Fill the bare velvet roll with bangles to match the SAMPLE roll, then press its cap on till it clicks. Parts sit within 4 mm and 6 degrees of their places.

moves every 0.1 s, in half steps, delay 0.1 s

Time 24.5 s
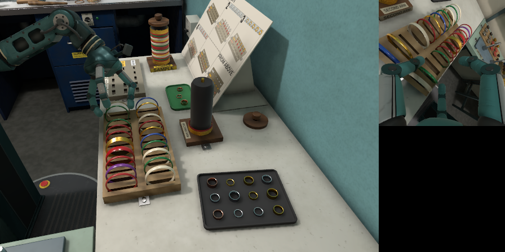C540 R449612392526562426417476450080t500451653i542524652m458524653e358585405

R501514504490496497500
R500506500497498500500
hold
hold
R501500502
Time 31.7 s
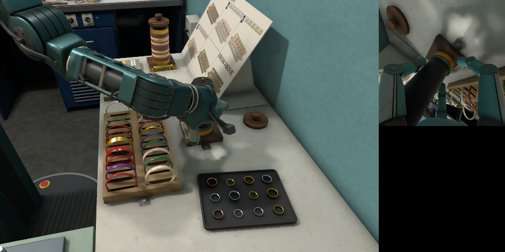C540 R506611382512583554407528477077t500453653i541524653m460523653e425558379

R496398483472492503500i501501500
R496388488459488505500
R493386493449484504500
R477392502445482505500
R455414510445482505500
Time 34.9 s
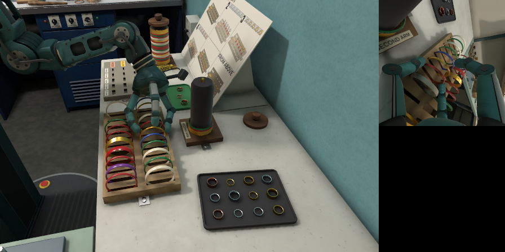C540 R476613378510556418430446454068t500453652i532519652m463521652e393583412

R502444496516504498500
R503440490532508500500
R505440489543514499500
R509442489549516497500
R513444488551516496500
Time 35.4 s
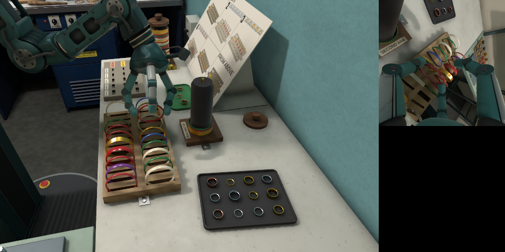C540 R477598377505578438424463446067t500454652i532519652m463521652e403579407

R516446488552516497500
R520450493550514498500
R525456497550514498500
R532462500550516498500
R537468501551516496500
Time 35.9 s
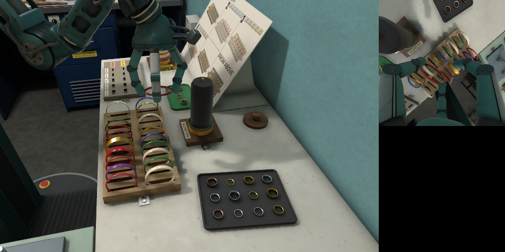C540 R483586376501598481416491447067t500454652i532519652m463521652e418569394

R544478503551514496500
R548488505551514496500
R551496510552516497500
R553506512551516496500
R553514512551516496500
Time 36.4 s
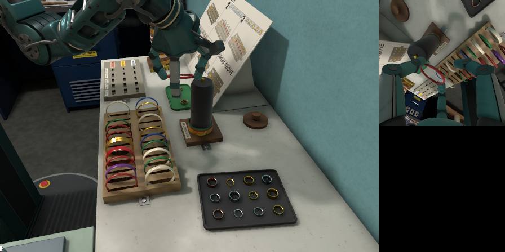C540 R496583380505596528409516461067t500454652i532519652m463521652e425560383

R551520513548514495500
R540522511541512495500
R526522509532510497500
R513514505518508497500
hold
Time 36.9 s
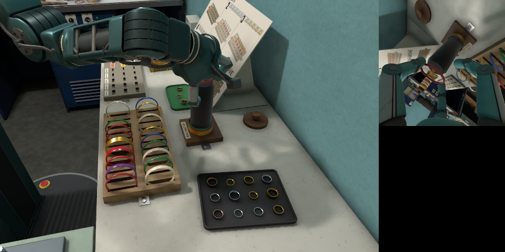C540 R505587383511581558407528478067t500454652i532519652m463521652e426557378

hold
hold
hold
hold
R500516500498498501500
R500530500497498502500
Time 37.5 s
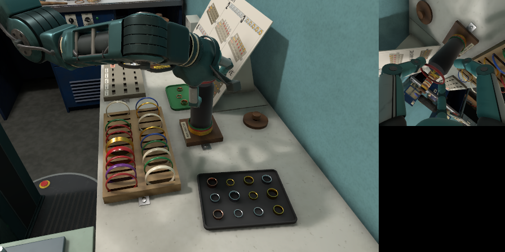C540 R505588383512581557407529478067t500454652i532519652m463521652e426557378

R501536502497498502500
R501538502
R500548500
R498558501
R498560501
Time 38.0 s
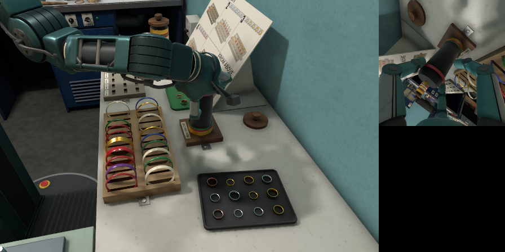C540 R505599383510582556407527476067t500454652i532519652m463521652e426557379

R500560500
R500560500494500502500
R500554500490500503500t500505500m505496499
R500540500491500501500t500502500m502499500
R500524500493500500500t500499500m499500500
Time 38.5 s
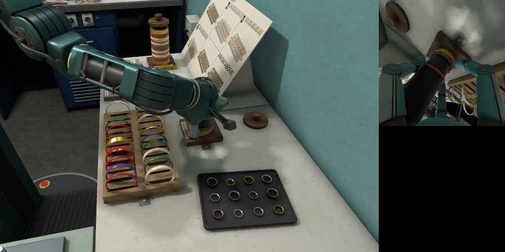C540 R505615383508585553406525475068t500454652i532519652m463521652e427556379

R500510500i501501500
R500504500
hold
hold
R498474494t500498500i503502500m498501500
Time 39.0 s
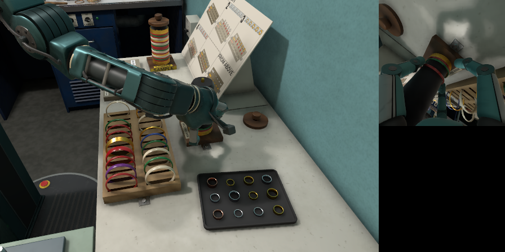C540 R505617383508586551406524474070t500452652i533519652m462522653e427556379

R496444488497500500500t500496500m497502500
R496414483487498499500
R494396482476496497500t500499500i506503501
R492382489466494497500t500502500i506503501
R486376498460494496500t500503500
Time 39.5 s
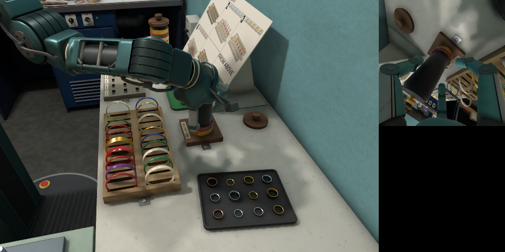C540 R504598379509591539407522470078t500449652i538522652m459524653e425559382

R464394516458494496500
R435428536456492497500
R409468545456492497500
R395504543456492497500
R389528537456492497500
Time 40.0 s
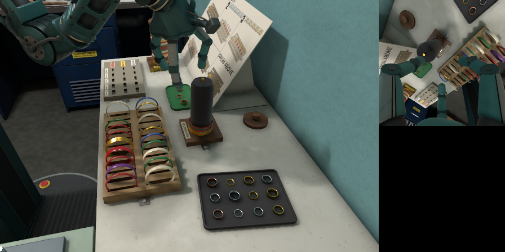C540 R489578385513599501410513458079t500451652i541524653m459524653e417570394

R390538535456492500500
R390548532456492500500
R393554529454492498500
R402566528454494498500
R412578528456494497500
